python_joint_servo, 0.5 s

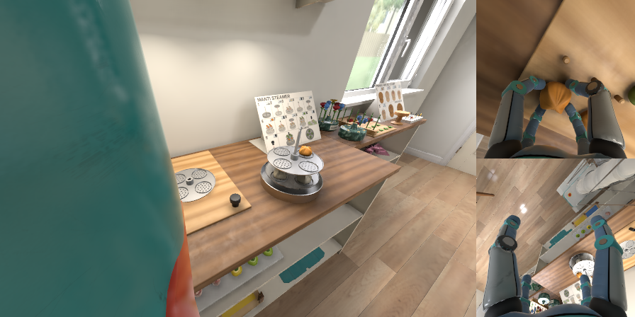R joints 92 33 -49 93 98 -115 -8, 412 -74 505, 0 0 -100, 0 100 0, 126, tips 0 -73 123, 72 0 123, 0 72 123, -72 0 123. L joints -57 -6 42 114 -143 75 18, -112 474 26, 0 0 -100, 20 98 0, 45, tips 0 29 124, 30 0 123, 0 -30 124, -30 0 123. Torso joints 611. Base. Head 60 32. Camera 120 78 427, 42 74 -53, 87 -50 0
right.servo_j([1.604, 0.569, -0.848, 1.621, 1.716, -2.002, -0.143])
right.gripper.move(0.126)
right.move_thumb(0.000, -0.073, 0.123)
right.move_index(0.072, 0.000, 0.123)
right.move_middle(0.000, 0.072, 0.123)
right.move_ring(-0.072, 0.000, 0.123)
left.servo_j([-0.998, -0.112, 0.733, 1.997, -2.488, 1.310, 0.317])
left.gripper.move(0.045)
left.move_thumb(0.000, 0.029, 0.124)
left.move_index(0.030, 0.000, 0.123)
left.move_middle(0.000, -0.030, 0.124)
left.move_ring(-0.030, 0.000, 0.123)
torso.move(0.611)
base.move(0.000, 0.000, 0.000)
head.move(1.048, 0.557)

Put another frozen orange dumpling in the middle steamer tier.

right.servo_j([1.603, 0.570, -0.847, 1.622, 1.716, -2.002, -0.142])
left.servo_j([-1.036, -0.110, 0.747, 2.076, -2.459, 1.362, 0.340])
left.gripper.move(0.029)
left.move_thumb(0.000, 0.026, 0.123)
left.move_index(0.027, 0.000, 0.122)
left.move_middle(0.000, -0.026, 0.123)
left.move_ring(-0.025, 0.000, 0.123)
head.move(1.046, 0.558)
